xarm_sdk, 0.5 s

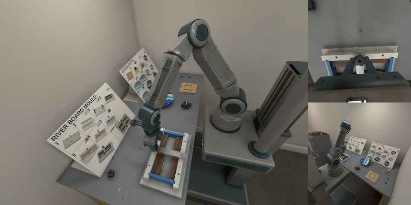R 406 264 92, 1 -1 -100, 0 -100 1, 33. Base. Camera 249 604 704, 27 -70 -66, -96 -28 -9
arm.set_servo_cartesian([406.4, 263.9, 92.0, 179.5, -0.4, 0.2])
arm.set_gripper_position(258)
base.move(0.0, 0.0, 0.0)

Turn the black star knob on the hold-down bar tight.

arm.set_servo_cartesian([405.8, 262.3, 91.8, 179.5, -0.4, -21.4])
arm.set_gripper_position(188)
